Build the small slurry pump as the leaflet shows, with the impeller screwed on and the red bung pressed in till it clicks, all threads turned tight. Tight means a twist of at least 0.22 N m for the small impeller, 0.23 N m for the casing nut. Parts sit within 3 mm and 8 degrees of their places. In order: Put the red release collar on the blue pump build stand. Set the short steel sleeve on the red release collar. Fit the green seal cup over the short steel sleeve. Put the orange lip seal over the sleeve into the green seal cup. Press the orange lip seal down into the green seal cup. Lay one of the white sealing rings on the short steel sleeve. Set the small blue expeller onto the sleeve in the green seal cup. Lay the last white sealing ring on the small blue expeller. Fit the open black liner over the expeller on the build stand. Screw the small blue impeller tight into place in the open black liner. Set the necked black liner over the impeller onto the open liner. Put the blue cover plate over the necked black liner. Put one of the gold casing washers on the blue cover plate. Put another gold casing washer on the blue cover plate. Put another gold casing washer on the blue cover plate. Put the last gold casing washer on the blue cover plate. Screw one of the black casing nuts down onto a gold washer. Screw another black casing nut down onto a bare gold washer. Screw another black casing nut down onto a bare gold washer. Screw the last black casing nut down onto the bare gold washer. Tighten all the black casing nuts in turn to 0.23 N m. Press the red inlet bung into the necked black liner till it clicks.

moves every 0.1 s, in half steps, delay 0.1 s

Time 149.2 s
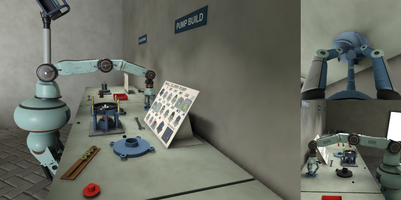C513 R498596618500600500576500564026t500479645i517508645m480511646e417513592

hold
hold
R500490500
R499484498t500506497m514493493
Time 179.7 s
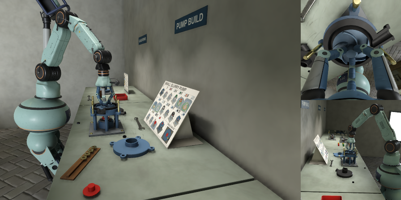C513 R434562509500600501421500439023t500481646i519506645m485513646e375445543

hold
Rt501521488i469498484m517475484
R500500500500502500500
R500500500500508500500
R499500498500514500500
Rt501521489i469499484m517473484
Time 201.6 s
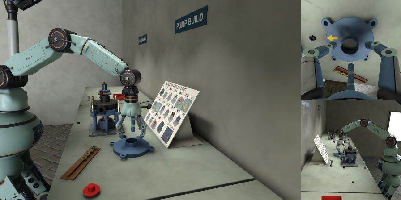C513 R479584445500600500501500400080t500452647i541524647m458524646e404482466

hold
R496510502
R494524505
R495538504
R498544501
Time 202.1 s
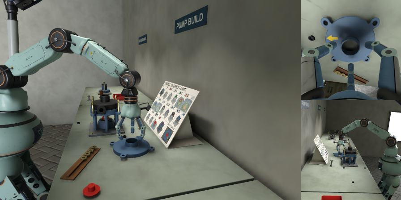C513 R478588446500600500501500400080t500452647i541524647m458524646e404483466

R500536500
R502522499
R500510500
hold
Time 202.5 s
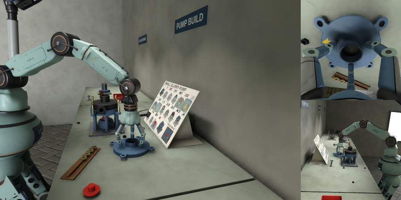C513 R478594446500600500501500400080t500452647i541524647m458524646e406487465

hold
hold
Rt500506500i495497500m505497500
Rt500512500i490494500m510494500
Rt500512500i490494500m510494500
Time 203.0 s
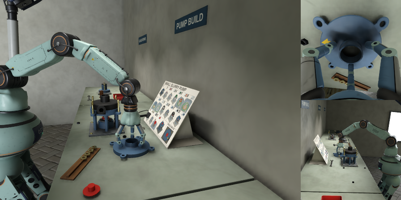C513 R478594446500600500501500400075t500455647i539523647m460523647e406486465

Rt500512500i489494500m510494500
Rt500506500i494497500m509494500
Rt500500499i500500499m504497500
Rt500511496i488492495m511493496
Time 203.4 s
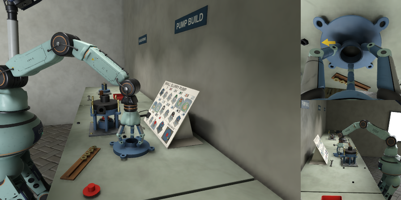C513 R478594446500600500501500400057t500464647i532519647m469518647e406486465

Rt500521492i475485489m523487489
Rt500529489i466480483m532482483
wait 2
R502492499
R502484499
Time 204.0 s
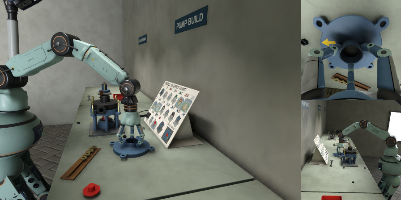C513 R478594446500600500501500400053t500466646i530518646m470517646e406487465

R500472500
R500456500500494500500
R496432502500472500500
R495406504500446500500
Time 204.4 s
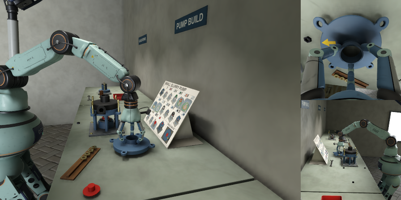C513 R478587446499600500510500401053t500466646i531518646m470517646e404483466

R492388511499428498500
R486388518500420500500
R480390527500416500500
R474394534500418500500
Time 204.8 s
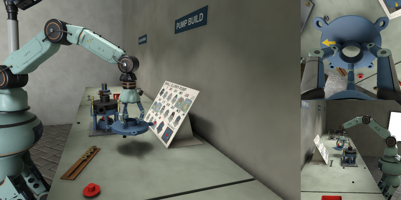C513 R476565449500600500563500422053t500466646i531518646m471517646e397470469

R465398547500416500500
R458408557500414500500
R452424567498416501500
R444438574498416501500
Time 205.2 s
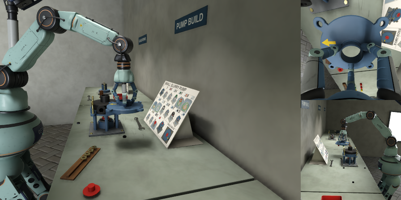C513 R469548459500600500595500468053t500466646i531518646m471518646e389459474

R440454581500416500500
R439464586500416500500
R437472587500416500500
R437474587501416502500
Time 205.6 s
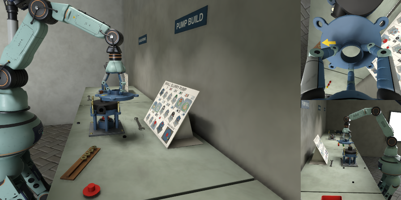C513 R455540480501600499592500539053t500466646i531518646m471518646e372445484

R436474585501416502500
R437478587500416500500
R438484584500418500500
R443494577501426502500
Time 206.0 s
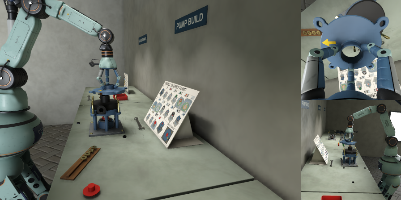C513 R441537499501600499551500586053t500466646i531518647m471518646e361439490

R456508558501444502500
R473518537503466501500
R488518517503484501500
R497512504
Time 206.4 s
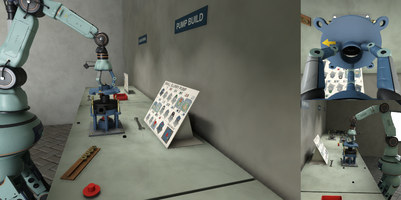C513 R434541508500600500523500597053t500466646i531518647m471518646e358438492

R500502500500500500500
hold
hold
R499492498
hold
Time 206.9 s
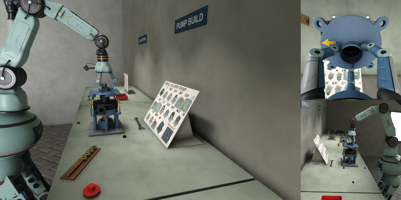C513 R435543508500600500523500597053t500466646i531518647m471518646e359438493

hold
hold
R499492498
R501496497501500502500
R501498497504502503500
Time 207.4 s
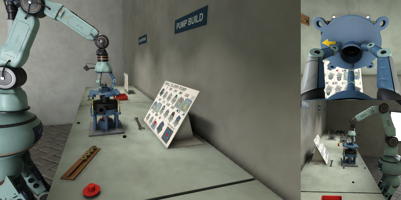C513 R435543508500600500523500597053t500466646i531518647m471518646e359439493

R501498497
R499496498
R497496499
R498498501
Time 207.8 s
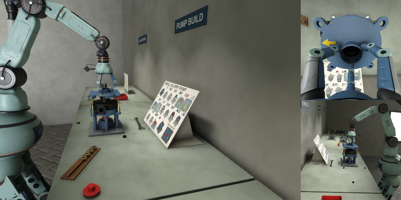C513 R435544508499600501524499597053t500466646i531518647m471518646e360439492

R500498500
R500498500t500526490i467479482
R497500499
R497502499
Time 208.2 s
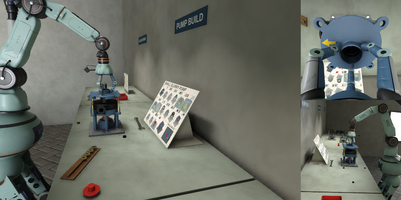C513 R435546508499600501524499597053t500466646i531518647m471518646e361439493

R500502500
R500502500
R497502499
R497502499
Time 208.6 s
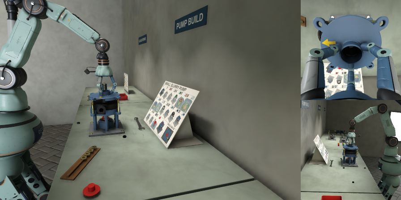C513 R435548508499600501524499597053t500466646i531518647m471518646e362440493

R499504498
R499504498
R499502498
R499502498
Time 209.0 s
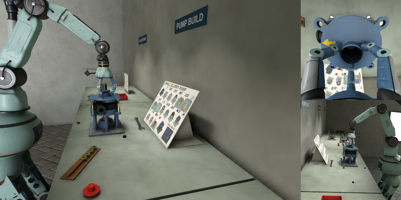C513 R435550508499600501524499597053t500466646i531518647m471518646e363440493

R499504498
R499504498
R499504498
R499502498
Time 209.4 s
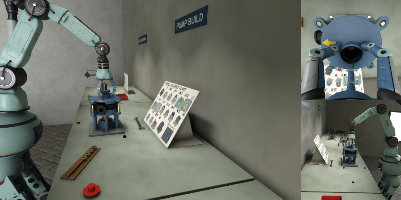C513 R435553508499600501524499597053t500466646i531518647m471518646e364441493

R497502499
R497502499
R499504498
R499504498
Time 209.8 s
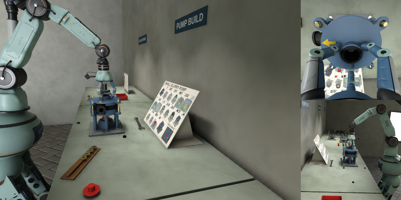C513 R435555508499600501524499597053t500466646i531518647m471518646e365442493

R499504498
R499500498
hold
hold
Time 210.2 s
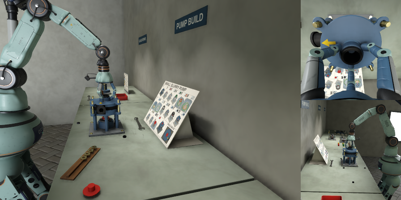C513 R435556508499600501524499597053t500466646i531518647m471518646e366442494

R500492500
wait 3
R499502498t500516495i478487491m520488492
R499504498t500503499i496498499m504498499
Rt500498500i501501500m499501500
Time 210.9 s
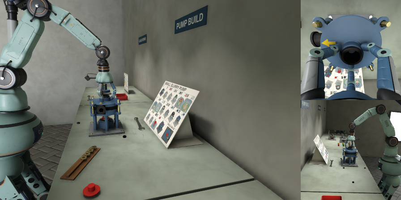C513 R435556508499600501524499597054t500466646i531519647m470518646e366442494

R498504501t500496500i503501500m497502500
Rt500492500i506503500m493503500
Rt500487500i510505500m489505500
Ri507504500m488505500
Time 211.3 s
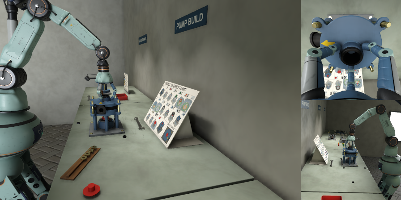C513 R435557508499600501524499597068t500458646i537522647m465521646e366442494

Rt500494500i504502500m490505500
Rt500499500m493503500
Rt500501500
Rt500504500i495497499m503498500
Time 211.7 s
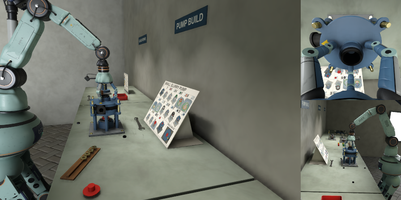C513 R435557508499600501524499597081t500452646i541524647m456525646e366442494

Rt500510499i487492498m515492499
R500498500t500517497i478487494m524486495
R500492500i484490496
R502486499t500492501i510506501m492505501
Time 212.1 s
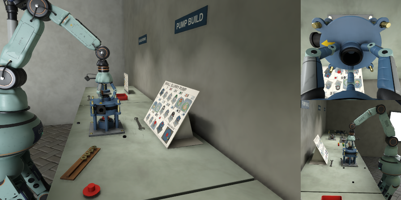C513 R435557508499600501524499597056t500464645i531518645m468518645e366442494

R501478497t500487502i513508502m489507502
R499468498t500486502i514509501m488508502
R498460501t500495501i506504501m494504501
R498456501t500501500i500500499m500501500
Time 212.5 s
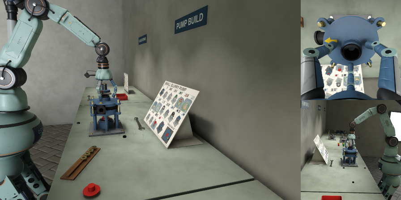C513 R435551508499600501524499597082t500451647i543525647m458524647e364441493

R500464500t500502500i497498500
R500478500m502499500
R500490500
hold
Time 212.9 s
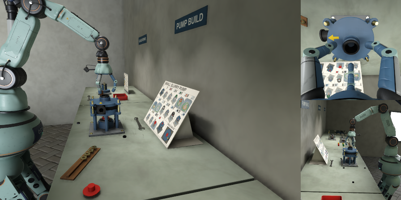C513 R435544508499600501524499597078t500453647i541524647m459524647e360439492

hold
Rt500499500i501500500m499500500
Rt500492502i507504502m493504502
Rt500483502i518510502m482510502
Rt500472501i525515501m474515500
Rt500472498i523514498m476514498
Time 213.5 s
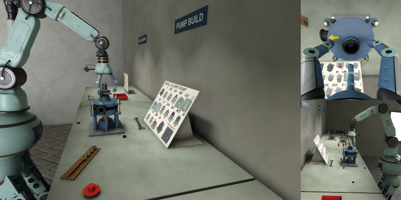C513 R435544508499600501524499597112t500437649i556532649m444532650e360439492

Rt500482497i515509497
Rt500492498
Rm498501499
hold
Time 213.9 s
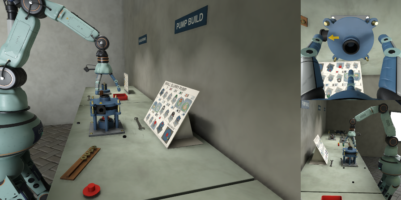C513 R435544508499600501524499597142t500418647i570541647m429541647e360439492

hold
R493500490t500510500i492495500m508495500
R484500479t500512500i489494500m510494500
R473504462500498500500t500511500i490494500m510494500
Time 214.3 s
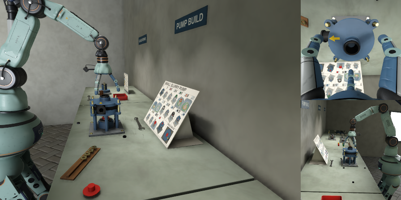C513 R433544506499600501524499597132t500426647i564537647m436537647e359438492

R468508445t500508499i491495499m509495499
R465516426498498501500t500506500i490494500m509495500
R469524411497498499500t500505500i490494500m509495500
R478530405497498499500t500506500i489494500m510494500
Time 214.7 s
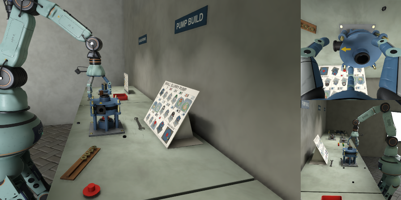C513 R426548490499600501523499597109t500435647i552530647m446531647e354436487

R487534405498496501500t500507500i490494500m510494500
R497540404t500508500i490494500m510494500
R504544405497498499500t500508500i490494497m510494499
R509544405497498499500t500508499i490494493m510494495
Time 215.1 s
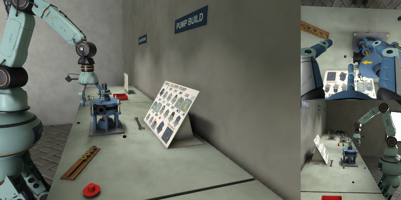C513 R424556469499600501521499598085t500444647i541523646m458524647e358438481

R512546408499498498500t500509500i490494490m510494491
R517548408499496498500t500509500i489494489m512493487
R519548407t500512495i490494492m510494490
R520546409497498499500t500512492i492495496m510495494
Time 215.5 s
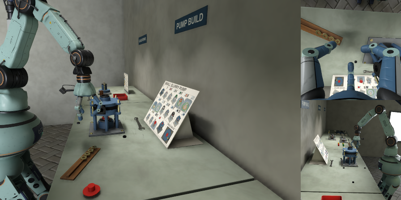C513 R427567449500600501518499598056t500455646i527516634m472516635e368444472

R518548410497498499500t500512488i498499498m503498498
R519552412497498499500t500513490i497498499m504498499
R518554415497498499500
R517556422497498499500t500507497i498499500m502499500
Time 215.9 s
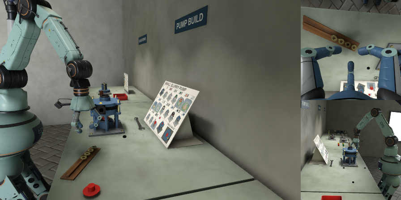C513 R431578430500600501517499599039t500471633i523513632m477513633e378453460

R514558430497498499500t500498503i495497498m505497498
R510554451t500494503i499500500m501500500
R507544472499498498500t500499499
R504530489t500506497i500500501m499500500
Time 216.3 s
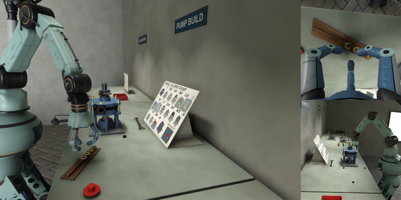C513 R433589418500600501515499599037t500469635i521512632m480512632e384462452

R499520498t500514493i492495495m508495495
R498510501t500504499i501500500m499500500
Rm498501501
Ri505503503m495503503
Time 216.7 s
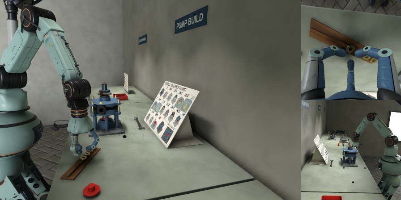C513 R433592418500600500515500599029t500477631i519511631m481511631e385464451

Rt500498501
hold
hold
R504510498
R505520497498498501500
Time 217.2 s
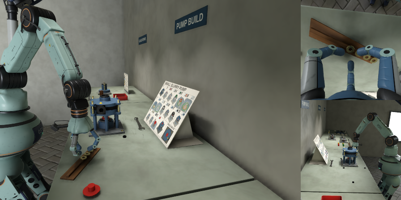C513 R433592418500600500515500599034t500475632i522512633m478512632e386464451

R504530500
R503532501500498500500
R500526500
R499516498
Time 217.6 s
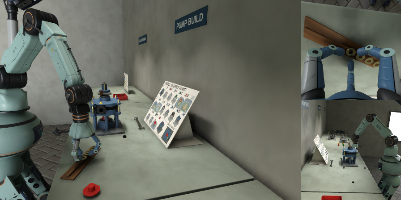C513 R433599418500600500513500599034t500475632i522512633m478512632e388468449

R499508498
hold
Rt500499501
hold
Rt500505501i496498500m504498500
Rt500504501
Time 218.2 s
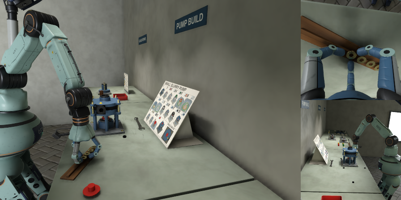C513 R433600417500600500513500599034t500476631i522512633m478512633e389469449

Ri496498500m504498500
Rt500503501i496497500m504497500
Ri496497500m504497500
Ri496497500m504497500
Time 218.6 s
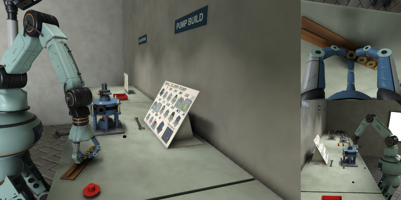C513 R433600417500600499513501599023t500480632i517510633m483510633e389469449

Rt500500501i498499500m502499500
Rt500500499i497499498m503499498
Rt500502498i495498496m504498496
Rm504498497
Ri496498498
hold
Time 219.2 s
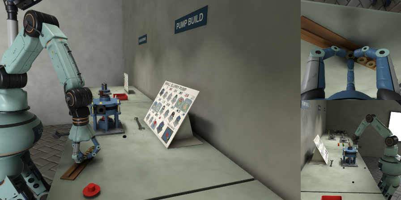C513 R433600417500600500513500599019t500481631i515508632m485508632e389469449

hold
R500496500
R501488502
R499478503
R498466505500502500500
R497450521500512500500
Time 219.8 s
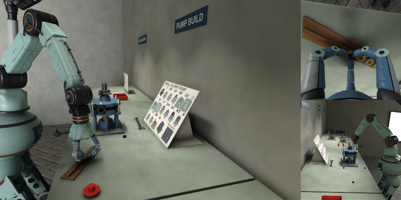C513 R433596418500600500514500599019t500481631i514508632m485508632e387466450

R494438540501522502500
R490432560501528502500
R487432577500530500500
R486436584500532500500
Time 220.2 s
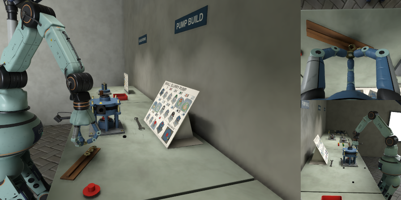C513 R432583428500600499530501595019t500481631i514508632m485508632e380454460

R486438588503534501500i498498498m503497498
R487444590503532501500
R487446590503532501500
R486446593503532501500
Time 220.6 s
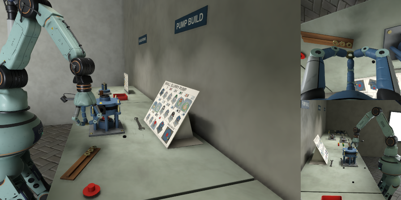C513 R429569448500600499553500585019t500481632i514508632m485508632e370444473

R486446593501532502500
R486446593500532500500
R486446593502534499500
R485450591503532501500
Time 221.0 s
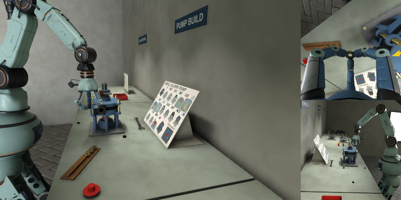C513 R426557468501600499572500569019t500481632i514508632m485508632e358438482

R487456586503528501500
R491468570503522501500
R494482554503514501500
R498500529503506501500
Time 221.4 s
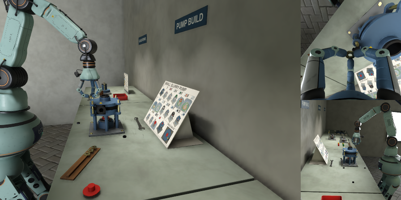C513 R424549485500600499584500554019t500481632i514508632m485508632e352435487

R500512509i499497499
R500512500
hold
hold
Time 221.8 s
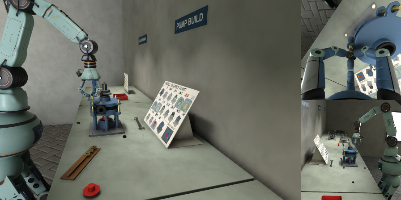C513 R424551487500600500585500553019t500480632i515507632m485508632e353436487

hold
hold
hold
Rt500503498i498499499m502498499
hold
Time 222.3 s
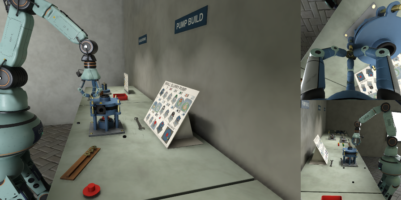C513 R424550487500600500585500553019t500480632i515507632m485507632e353436487

hold
R500502500t500505497i495497497m504496497
R501506502t500507496i492495494m508494494
R501508502
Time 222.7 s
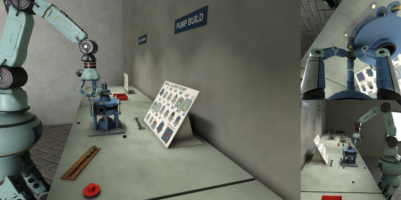C513 R424551487500600500585500553019t500481631i515507632m485507632e353436487

R500510500t500509496i491494494m509493494
R500512500
R500512500
R500512500m510493493
